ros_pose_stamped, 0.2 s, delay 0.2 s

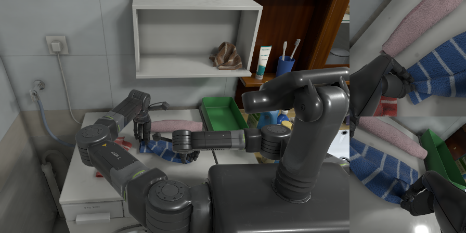R 480 138 18, 5 -2 -100, 93 -37 5, 1, tips 15 35 125, 20 50 125, 4 53 126, -13 47 122, -28 49 110. L 579 298 34, -39 0 -92, -92 6 39, 1, tips 16 -37 125, 21 -53 126, 5 -52 126, -12 -47 122, -27 -49 109. Base. Camera -301 249 786, 81 -7 -58, -6 -100 3
right_pose: {position: {x: 0.4798, y: 0.1379, z: 0.0178}, orientation: {x: 0.827, y: 0.561, z: 0.014, w: 0.021}}
right_gripper: {position: 0.0010}
right_thumb: {thumb_x: 0.0149, thumb_y: 0.0354, thumb_z: 0.1252}
right_index: {index_x: 0.0200, index_y: 0.0498, index_z: 0.1254}
right_middle: {middle_x: 0.0042, middle_y: 0.0529, middle_z: 0.1263}
right_ring: {ring_x: -0.0126, ring_y: 0.0469, ring_z: 0.1219}
right_little: {little_x: -0.0276, little_y: 0.0486, little_z: 0.1096}
left_pose: {position: {x: 0.5787, y: 0.2980, z: 0.0343}, orientation: {x: 0.673, y: -0.712, z: -0.137, w: 0.146}}
left_gripper: {position: 0.0005}
left_thumb: {thumb_x: 0.0157, thumb_y: -0.0367, thumb_z: 0.1255}
left_index: {index_x: 0.0214, index_y: -0.0528, index_z: 0.1264}
left_middle: {middle_x: 0.0046, middle_y: -0.0516, middle_z: 0.1264}
left_ring: {ring_x: -0.0124, ring_y: -0.0472, ring_z: 0.1218}
left_little: {little_x: -0.0275, little_y: -0.0491, little_z: 0.1092}
base: {forward: 0.0000, left: 0.0000, turn_left: 0.000}

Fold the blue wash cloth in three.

right_pose: {position: {x: 0.4842, y: 0.1325, z: 0.0318}, orientation: {x: 0.808, y: 0.590, z: -0.003, w: -0.001}}
right_gripper: {position: 0.0000}
right_thumb: {thumb_x: 0.0182, thumb_y: 0.0650, thumb_z: 0.1132}
right_index: {index_x: 0.0194, index_y: 0.0346, index_z: 0.1190}
right_middle: {middle_x: 0.0047, middle_y: 0.0441, middle_z: 0.1221}
right_ring: {ring_x: -0.0126, ring_y: 0.0476, ring_z: 0.1219}
right_little: {little_x: -0.0275, little_y: 0.0485, little_z: 0.1096}
left_pose: {position: {x: 0.5793, y: 0.2982, z: 0.0339}, orientation: {x: 0.673, y: -0.712, z: -0.137, w: 0.146}}
left_gripper: {position: 0.0000}
left_thumb: {thumb_x: 0.0177, thumb_y: -0.0636, thumb_z: 0.1146}
left_index: {index_x: 0.0195, index_y: -0.0381, index_z: 0.1197}
left_middle: {middle_x: 0.0049, middle_y: -0.0432, middle_z: 0.1223}
left_ring: {ring_x: -0.0124, ring_y: -0.0474, ring_z: 0.1216}
left_little: {little_x: -0.0274, little_y: -0.0495, little_z: 0.1092}
base: {forward: 0.0001, left: 0.0000, turn_left: 0.000}
